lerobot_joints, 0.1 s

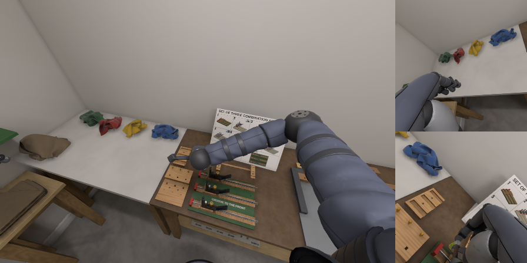R joints 82 31 -113 110 32 -79 112, 527 -114 170, 7 -2 -100, 96 -26 7, 0, tips 15 35 124, 16 55 126, 6 44 67, -10 41 60, -21 40 54. L joints 103 97 -68 133 91 -87 37, 372 371 478, 0 0 -100, -100 0 0, 96, tips 15 12 123, 21 -106 124, 4 -106 125, -13 -107 122, -28 -104 102. Torso joints 890. Base. Camera 131 -20 746, 72 -18 -68, -24 -97 0
{"right_j1.pos": 82.1, "right_j2.pos": 30.8, "right_j3.pos": -113.0, "right_j4.pos": 109.9, "right_j5.pos": 31.9, "right_j6.pos": -78.7, "right_j7.pos": 111.6, "right_grip.pos": 0, "right_thumb_x.pos": 14.9, "right_thumb_y.pos": 35.1, "right_thumb_z.pos": 124.1, "right_index_x.pos": 16.2, "right_index_y.pos": 54.6, "right_index_z.pos": 126.1, "right_middle_x.pos": 6.4, "right_middle_y.pos": 44.4, "right_middle_z.pos": 67.0, "right_ring_x.pos": -9.6, "right_ring_y.pos": 41.3, "right_ring_z.pos": 59.6, "right_little_x.pos": -21.4, "right_little_y.pos": 40.3, "right_little_z.pos": 54.2, "left_j1.pos": 102.9, "left_j2.pos": 96.8, "left_j3.pos": -68.1, "left_j4.pos": 132.9, "left_j5.pos": 90.7, "left_j6.pos": -86.6, "left_j7.pos": 36.8, "left_grip.pos": 100, "left_thumb_x.pos": 15.1, "left_thumb_y.pos": 12.0, "left_thumb_z.pos": 123.1, "left_index_x.pos": 21.1, "left_index_y.pos": -105.7, "left_index_z.pos": 124.2, "left_middle_x.pos": 4.0, "left_middle_y.pos": -106.2, "left_middle_z.pos": 125.3, "left_ring_x.pos": -12.5, "left_ring_y.pos": -106.9, "left_ring_z.pos": 121.5, "left_little_x.pos": -28.1, "left_little_y.pos": -104.4, "left_little_z.pos": 102.2, "t1.pos": 890.5, "forward.pos": 0.0, "left.pos": 0.0, "turn_left.pos": 0.0}

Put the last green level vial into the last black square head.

{"right_j1.pos": 83.2, "right_j2.pos": 37.3, "right_j3.pos": -113.5, "right_j4.pos": 113.4, "right_j5.pos": 32.2, "right_j6.pos": -80.3, "right_j7.pos": 113.7, "right_grip.pos": 0, "right_thumb_x.pos": 16.1, "right_thumb_y.pos": 42.0, "right_thumb_z.pos": 122.6, "right_index_x.pos": 17.6, "right_index_y.pos": 48.3, "right_index_z.pos": 123.4, "right_middle_x.pos": 6.4, "right_middle_y.pos": 44.4, "right_middle_z.pos": 66.9, "right_ring_x.pos": -9.7, "right_ring_y.pos": 41.4, "right_ring_z.pos": 59.3, "right_little_x.pos": -21.1, "right_little_y.pos": 40.3, "right_little_z.pos": 54.3, "left_j1.pos": 102.9, "left_j2.pos": 96.7, "left_j3.pos": -68.0, "left_j4.pos": 132.9, "left_j5.pos": 90.7, "left_j6.pos": -86.7, "left_j7.pos": 36.8, "left_grip.pos": 100, "left_thumb_x.pos": 15.1, "left_thumb_y.pos": 12.0, "left_thumb_z.pos": 123.1, "left_index_x.pos": 21.1, "left_index_y.pos": -105.7, "left_index_z.pos": 124.2, "left_middle_x.pos": 4.0, "left_middle_y.pos": -106.2, "left_middle_z.pos": 125.3, "left_ring_x.pos": -12.5, "left_ring_y.pos": -106.9, "left_ring_z.pos": 121.5, "left_little_x.pos": -28.1, "left_little_y.pos": -104.4, "left_little_z.pos": 102.2, "t1.pos": 889.8, "forward.pos": 0.0, "left.pos": 0.0, "turn_left.pos": 0.0}
